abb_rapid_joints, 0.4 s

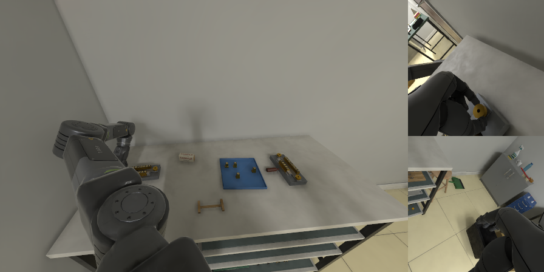R joints 18 79 29 128 -93 103 -147, 319 -387 312, 1 0 -100, 100 0 1, 96, tips 15 -12 123, 21 106 124, 4 106 125, -13 107 122, -28 104 102. L joints 74 107 -109 54 -73 101 -15, -27 731 47, 0 0 -100, 71 70 0, 10, tips 15 -30 124, 15 -66 125, 6 -44 74, -10 -40 66, -21 -40 59. Torso joints 314. Base. Head 56 32. Camera 52 75 576, 47 70 -54, 82 -57 -2
T_ROB_R: MoveAbsJ [18.3,78.5,29.2,128.0,-93.4,103.1,-147.4], vmax, fine, tool0;
T_ROB_R: g_MoveTo 96.0;
T_ROB_R: Set_thumb [15.0,-12.0,123.1];
T_ROB_R: Set_index [21.1,105.7,124.2];
T_ROB_R: Set_middle [4.0,106.3,125.3];
T_ROB_R: Set_ring [-12.5,106.7,121.6];
T_ROB_R: Set_little [-28.2,104.4,102.2];
T_ROB_L: MoveAbsJ [74.2,107.3,-109.4,53.7,-72.5,101.2,-15.0], vmax, fine, tool0;
T_ROB_L: g_MoveTo 10.2;
T_ROB_L: Set_thumb [15.0,-29.5,124.3];
T_ROB_L: Set_index [15.0,-65.8,125.2];
T_ROB_L: Set_middle [6.1,-43.7,73.8];
T_ROB_L: Set_ring [-9.9,-40.0,66.1];
T_ROB_L: Set_little [-21.1,-39.5,59.3];
Set_torso [313.7];
Set_base [0.0,0.0,0.0];
Set_head [55.5,32.2];

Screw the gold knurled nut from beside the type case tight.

T_ROB_R: MoveAbsJ [18.3,78.4,29.3,128.1,-93.4,103.2,-147.4], vmax, fine, tool0;
T_ROB_L: MoveAbsJ [69.9,115.9,-103.3,78.7,-94.9,91.2,-32.8], vmax, fine, tool0;
T_ROB_L: g_MoveTo 0.0;
T_ROB_L: Set_thumb [16.3,-44.3,119.5];
T_ROB_L: Set_index [17.0,-51.9,121.4];
T_ROB_L: Set_middle [6.1,-43.7,70.8];
T_ROB_L: Set_ring [-9.9,-40.0,63.1];
T_ROB_L: Set_little [-21.1,-39.5,56.3];
